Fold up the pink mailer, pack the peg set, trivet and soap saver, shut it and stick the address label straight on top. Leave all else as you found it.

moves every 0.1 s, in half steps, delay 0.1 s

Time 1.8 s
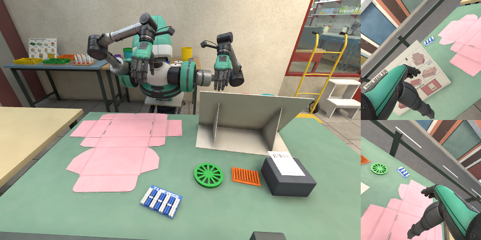C532 R466554430499600501480500402096t515488623i521606624m504606625r487607622l472604602e394534483 L547571455500600500519500598096t515512623i521394624m504394625r487393622l472396602e592583520

hold
R500494502 L500494502
R500482504e502488502 L500484504e502496486
R500466506498500500500e502474506 L500468504498500500500e502484484
R502452506e504460510 L500454506e504468488
R502448506498500500500e506454512 L500448506e502458488
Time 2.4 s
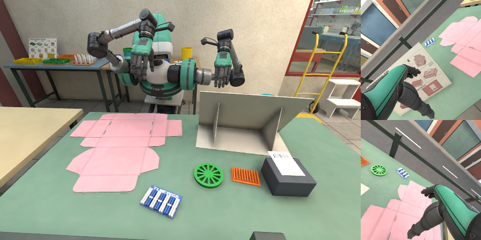C532 R466549431499600500480500402096t515488623i521606624m504606625r487607622l472604602e395531484 L547566455500600499519501598096t515512623i521394624m504394625r487393622l472396602e592582517

R500444504e508450514 L500444504e502452488
R500452500e506452514 L500450500e502452494
R500458500e504456512 L500456500e502454502
R500458500e504456512 L500456500e502454506
R500456500e504454514 L500456500498500500500e502454506
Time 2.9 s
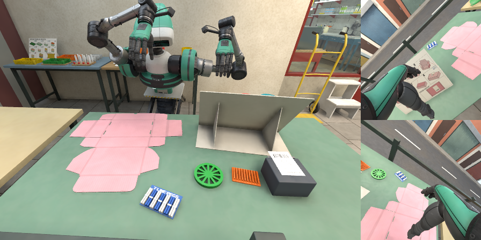C532 R466536431499600499480499402096t515488623i521606624m504606625r487607622l472604602e396519488 L547553456500600499519501598096t515512623i521394624m504394625r487393622l472396602e593570515

R500456500e506454514 L500456500e502454506
R500460500e504458512 L500460500e502456506
R498462500e504460510 L500462500500498498500e502456506
R498462498e504460510 L500462500e502456504
R498460498e506458510 L500460500e502456504
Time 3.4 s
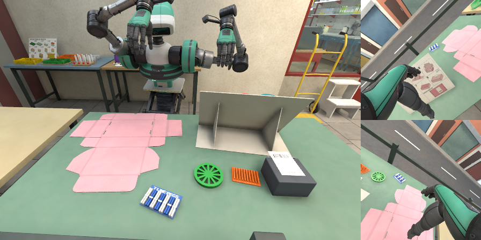C532 R466525431499600499480499402096t515488623i521606624m504606625r487607622l472604602e397508491 L547543456500600499519501598096t515512623i521394624m504394625r487393622l472396602e593559517

R500462498e506458510 L500460500e502456506
R500462498500500500500e506458510 L500460500e502456506
R500462498e506460510 L500462498e500456502
R498464498e504462508 L500462498500500500500e500460500
R498468498502500500500e504464506 L500466498502500500500e500462502
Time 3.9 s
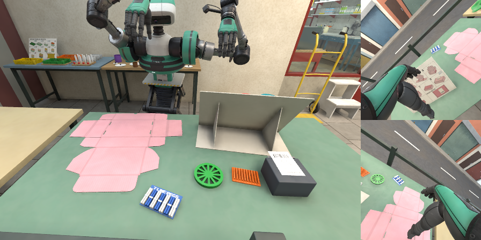C532 R466515431499600500480499402096t515488623i521606624m504606625r487607622l472604602e399497494 L547533455500600499519501598096t515512623i521394624m504394625r487393622l472396602e593547518

R498474498e502464506 L500472498e500466506
R500486498e500478502 L500486498e498482500
R500498498 Le498498498
hold
hold
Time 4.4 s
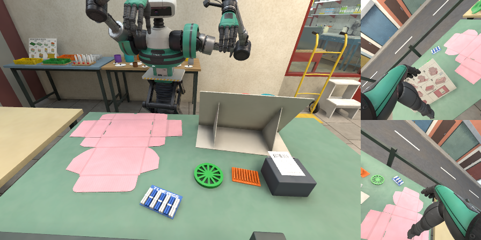C532 R466512430499600500480500402096t515488623i521606624m504606625r487607622l472604602e399491494 L547529455500600500519500598096t515512623i521394624m504394625r487393622l472396602e593541518

hold
R500496502
B497499504
B490496517
B480492534
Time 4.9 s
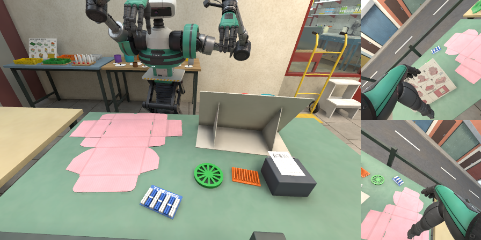C532 R466512430499600501481501402096t515488623i521606624m504606625r487607622l472604602e399491495 L548529456500600500518500598096t515512623i521394624m504394625r487393622l472396602e593541519

B475489544
B476490541
B484493527
hold
hold
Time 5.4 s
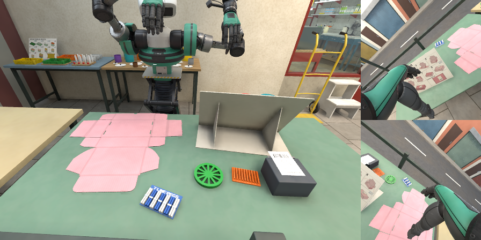C532 R479510444499600499493499400096t515488623i521606624m504606625r487607622l472604602e405491497 L556528479500600499507501600096t515512623i521394624m504394625r487393622l472396602e594541545

hold
hold
hold
hold
hold
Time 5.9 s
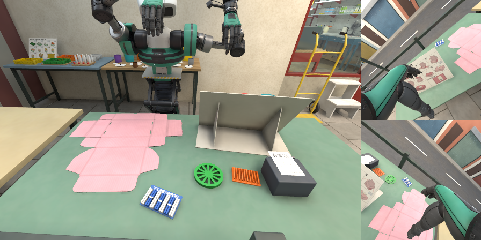C532 R479511442499600500493500400096t515488623i521606624m504606625r487607622l472604602e405491497 L556528477500600500506500600096t515512623i521394624m504394625r487393622l472396602e594541545

hold
hold
hold
R504512503502504486500t500502501i500498501m500497500r500497500l500498501
R506524499504510470500t500508501i500492501m500492500r500492500l500494503
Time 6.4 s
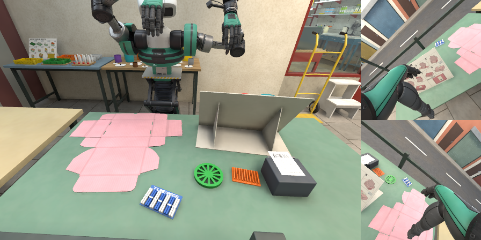C532 R479512442500600500493500400096t515488623i521606624m504606625r487607622l472604602e405491497 L556528476500600500507500600096t515512623i521394624m504394625r487393622l472396602e594541545

R507534495505512462500t500511501i500489501m500488500r500488500l500492504
R507534493505512462500t500512500i500488500m500488500r500488500 L498500498
R509536493505512462500t500512500i500489500m500488500r500488500l501495502
R511534495505512462500t500513500i500489500m500488500r500488500l501492503
R512536498505510462500t500505500i500498500m500499500r500494500l500491503
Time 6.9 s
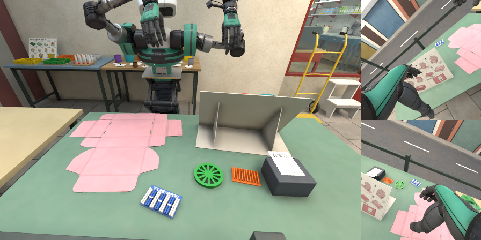C532 R482520440531595503484509402068t515505624i521588626m504588625r488588622l472594607e395499494 L556528476500600500507500600096t515512623i521394624m504394625r487393622l472396602e594541545

R513540496505510462500t501517499i500492500m500497500r500495500l500491502
R513548494505512462500t500503500i500496500m500495500r500497500l500494500
R515554494505512462500t500510499i500494499m500495499
R519560495505512462500t499496500i500499500m500497500
R523566495505510462500
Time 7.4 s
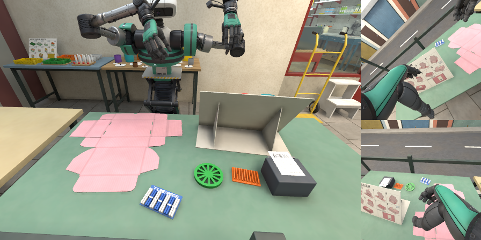C532 R487532439561579502478519404046t515519624i521579625m504581625r488581622l473583609e386511492 L556528477500600500507500600096t515512623i521394624m504394625r487393622l472396602e594541545

R525574493505510462500i500501500
R527580492505512462500
R529586492505512462500
R531590492505512462500
R533592493505512462500
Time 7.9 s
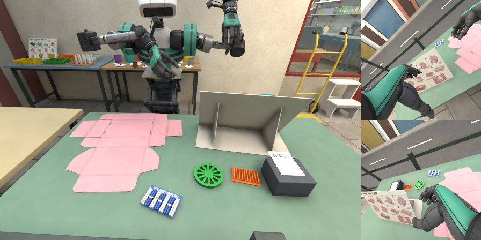C532 R495551436583555498477531408051t515514624i521580625m504581625r488581622l473583609e381528491 L556528477500600500507500600096t515512623i521394624m504394625r487393622l472396602e594541545

R534592491505512462500
R532590486505512462500
R532590484505512462500
R535590483503512462500e531604521
R533586482503512464500e538606530
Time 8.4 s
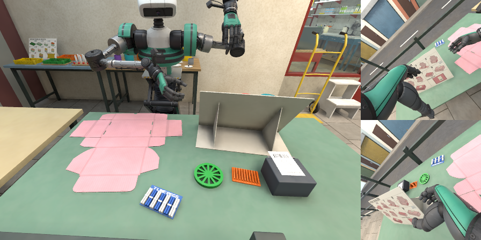C532 R504573432596525491480543412051t515514624i521580625m504581625r488581622l473583609e384551492 L556528477500600500507500600096t515512623i521394624m504394625r487393622l472396602e594541545

R530576484504510468500e545610539
R527564483504510472500e560632565
R521554483501510476500e571634583
R508536487500508486500e554588564
R499516494e524536530
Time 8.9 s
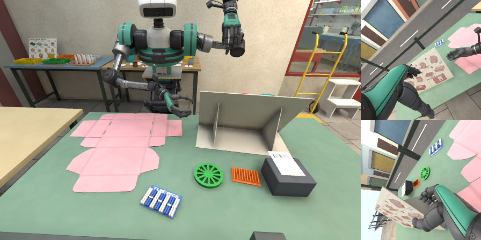C532 R512590429599501484486550414051t515514624i521580625m504581625r488581622l473583609e397581505 L556528477500600500507500600096t515512623i521394624m504394625r487393622l472396602e594541545

Re507508507
R498500498502502500500
hold
hold
hold
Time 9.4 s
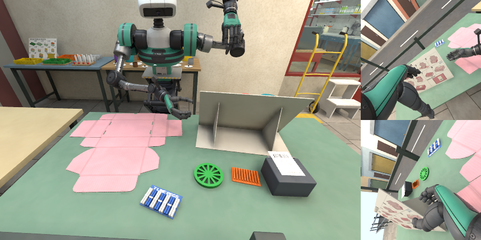C532 R511591428599500483485550415051t515514624i521580625m504581625r488581622l473583609e400585508 L556528477500600500507500600096t515512623i521394624m504394625r487393622l472396602e594541545

R502500500t500501500m500499500l500498500
R512500498t500505500i500494500m500494500r500494500l500494500
R525500493i500490500m500489500r500489500l500494500
R534498491t500505500i500495500m500495500r500495500l500494500
R534498491t500504500i500496500m500495500r500495500l500494500
R533498493t500503500i500498500m500498500l500496500e538504499
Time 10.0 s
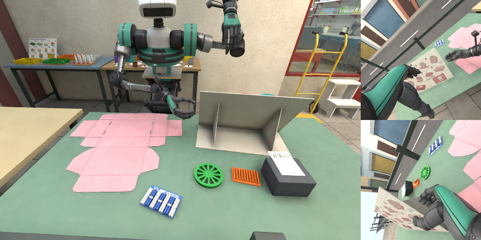C532 R516591427599500483485550415039t515518624i521572625m504572625r488573622l472576609e404585507 L556528477500600500507500600096t515512623i521394624m504394625r487393622l472396602e594541545

R533500493t500503500e544508506
R533502494m500499500e545508508
R533498494t501510498i500495499m500497499e545506508
R533500494t500501500i500500501m500499500e547506511
R531500494t501507499i500497500m500498500e545504510
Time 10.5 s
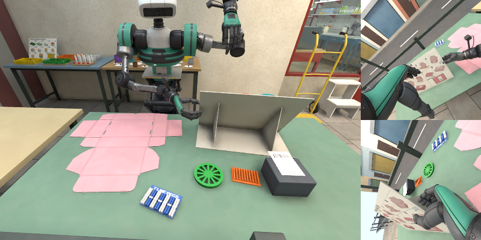C532 R524591425599500483485550415030t515524624i521569625m504569625r488570622l472573609e415586508 L556528477500600500507500600096t515512623i521394624m504394625r487393622l472396602e594541545

R521500497t500497501i500502500m500502500e529502508
hold
hold
hold
hold
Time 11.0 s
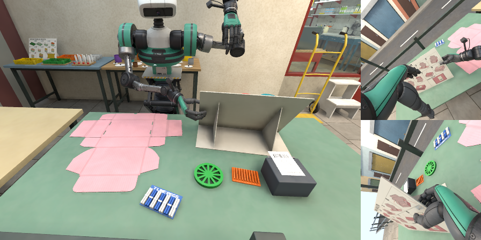C532 R529591425599500483485550415030t515524624i521570625m504570625r488570622l472573609e421586510 L556528477500600500507500600096t515512623i521394624m504394625r487393622l472396602e594541545

hold
Rt500505500i500496500m500496500r500495500l500495500
hold
Ri500496500m500496500r500494500l500495500
Rt500504500i500496500m500496500r500494500l500495500
Ri500496500m500496500r500494500l500495500
Rt500503500i500496500m500496500r500494500l500495500
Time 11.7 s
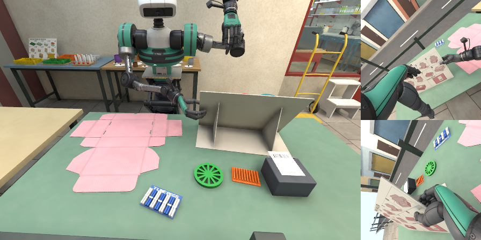C532 R529591425599500483485550415020t515530624i521565625m504565625r488563622l472566609e421587510 L556528477500600500507500600096t515512623i521394624m504394625r487393622l472396602e594541545

Rt499504500i500496500m500496500r500494500l500495500
Ri500496500m500496500r500494500l500495500
Rt500504500i500496500m500496500r500494500l500495500
Rt500504500i500496500m500495500r500499499l500495500
R500498500t500504500i500496500m500495500l501495500
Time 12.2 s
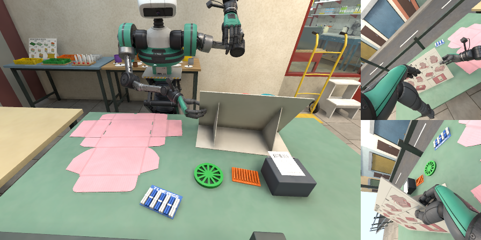C532 R529591425599500483485550415008t515535624i521558625m504559625r487554622l472558609e421587510 L556528477500600500507500600096t515512623i521394624m504394625r487393622l472396602e594541545

Rt500504500i500496500m500495500
Rt500505500i500495500m500495500
Rt500501500i500498500m500499500l500498500
Rt501506498i500498499m500499499
Rt501512495i500496498m500498498r500499500
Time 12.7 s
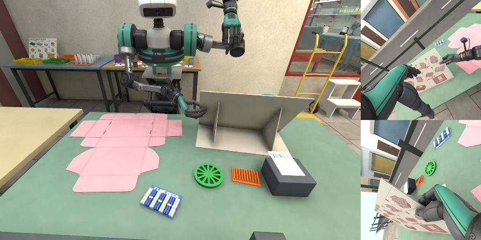C532 R529591425599500483485550415001t515538625i521554626m504554626r487555621l472553609e421586509 L556528477500600500507500600096t515512623i521394624m504394625r487393622l472396602e594541545

Rt502515494i499494497m500497498
hold
Ri499493497m500495498r500499500
hold
Rl501498499
Rm501496498r500498499
hold
hold
hold
R498498500
R498498500500500500500
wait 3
B500503500
B500509500
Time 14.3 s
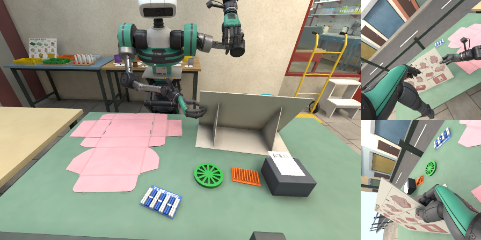C532 R529591424599500483485550415000t515540624i520553625m504553625r487553621l472552609e421586509 L556528477500600500507500600096t515512623i521394624m504394625r487393622l472396602e594541545

B500516500
B500523500
B500529500
B500535500
B500541500
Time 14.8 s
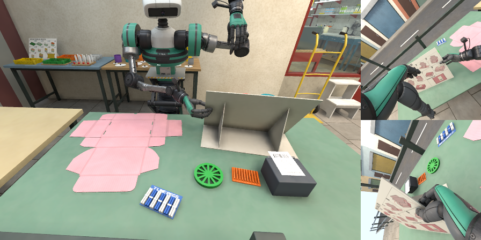C532 R537590424599500483485550415000t515540624i520553625m504553625r487553621l472552609e429586509 L565528476500600500507500600096t515512623i521394624m504394625r487393622l472396602e603541545

B500546500
B500549500
R504500501500500500500 B500552500
Rt501514495i500494498l501500500 B500555500
B500557499
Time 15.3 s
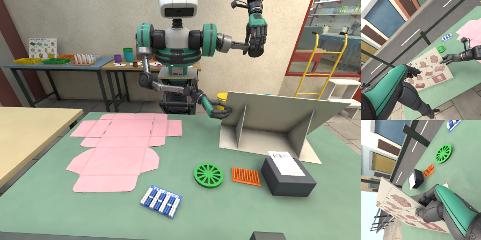C532 R561591422599500483485550415000t515540624i520553625m504553625r487553621l473552609e453586507 L588528474500600500507500600096t515512623i521394624m504394625r487393622l472396602e626541543

B500558499
B500558500
B500557500
B501555500
B501553500
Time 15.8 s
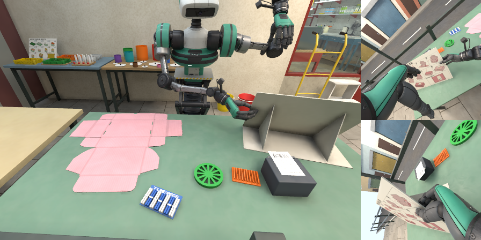C532 R590591420599500483485550415000t515540624i521553625m504553625r487553621l473552609e482587506 L618529472500600500507500600096t515512623i521394624m504394625r487393622l472396602e655541541

B500549500
B500545500
B500540500
B500535500
B500528500
